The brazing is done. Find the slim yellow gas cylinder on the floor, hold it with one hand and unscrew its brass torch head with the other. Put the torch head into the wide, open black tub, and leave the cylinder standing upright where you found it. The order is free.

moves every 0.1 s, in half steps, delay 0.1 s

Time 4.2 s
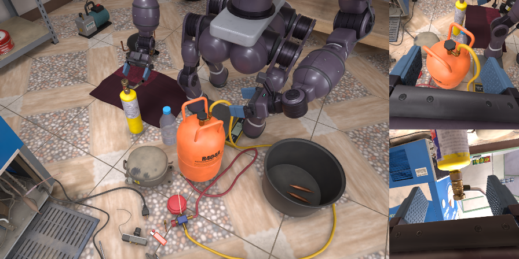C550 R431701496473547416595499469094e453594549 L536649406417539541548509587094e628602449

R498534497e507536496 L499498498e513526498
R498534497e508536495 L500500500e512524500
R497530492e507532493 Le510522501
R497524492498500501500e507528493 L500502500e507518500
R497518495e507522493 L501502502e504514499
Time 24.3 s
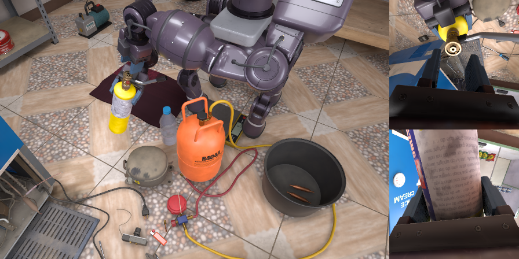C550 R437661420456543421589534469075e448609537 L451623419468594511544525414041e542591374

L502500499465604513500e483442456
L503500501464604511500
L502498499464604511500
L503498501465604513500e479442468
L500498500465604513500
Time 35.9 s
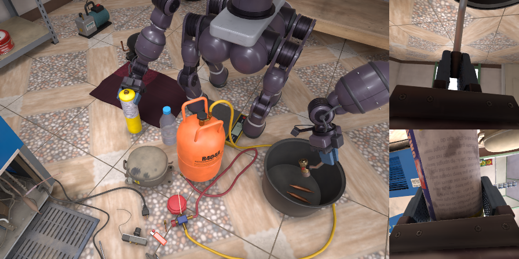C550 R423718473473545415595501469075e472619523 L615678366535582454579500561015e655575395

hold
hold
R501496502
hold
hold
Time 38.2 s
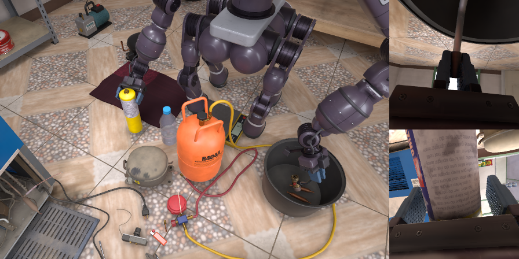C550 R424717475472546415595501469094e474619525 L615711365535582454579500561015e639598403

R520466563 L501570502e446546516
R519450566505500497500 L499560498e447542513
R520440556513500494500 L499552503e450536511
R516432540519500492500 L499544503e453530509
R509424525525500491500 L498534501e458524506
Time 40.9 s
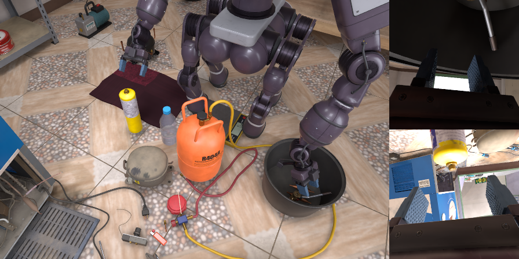C550 R430691492477567430595500469094e476593566 L615727366535582455579500561051e627607406

L500414500e577440479
L500406500e574436478
L500402500e567434478
L501402497e559432476
L501404497e550432477
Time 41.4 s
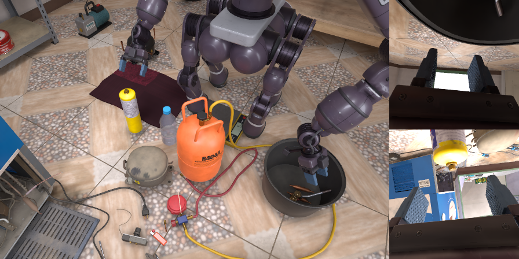C550 R430691492477567430595500469094e476593566 L615702366535582455579500561051e646590400

L500416500e539442479
L500432500e530452483
L502454499e518466488
L501470497
L500486500
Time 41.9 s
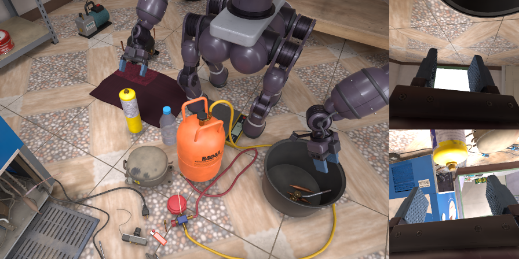C550 R430691492477567430595500469094e476593566 L615683366535582455580500561051e653578396

hold
hold
hold
hold
hold
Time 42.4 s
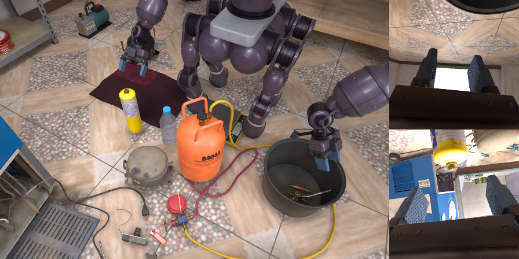C550 R430691492477567430595500469094e476593566 L615682366535582455579500561051e654578396

hold
hold
hold
hold
hold
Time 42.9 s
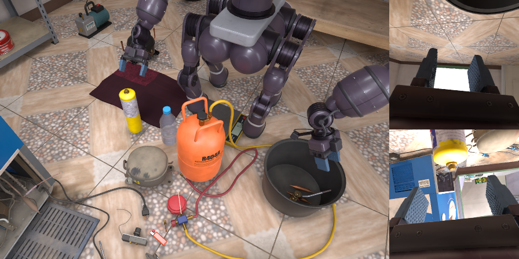C550 R430691492477567430595500469094e476593566 L615682366535582455579500561051e654578396

done
